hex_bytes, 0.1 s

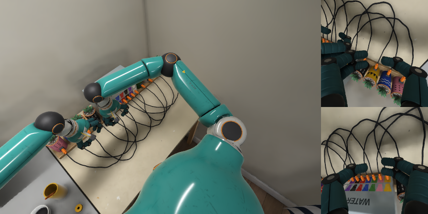R -210 632 398, 13 98 16, -78 20 -59, 25, tips 0 -22 130, 12 21 131, -12 20 131. L -296 604 295, 14 94 30, -42 33 -84, 25, tips 0 22 129, 12 -21 131, -12 -21 131. Base. Camera 786, -1 81 59, 100 2 0

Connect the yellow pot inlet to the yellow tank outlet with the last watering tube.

done
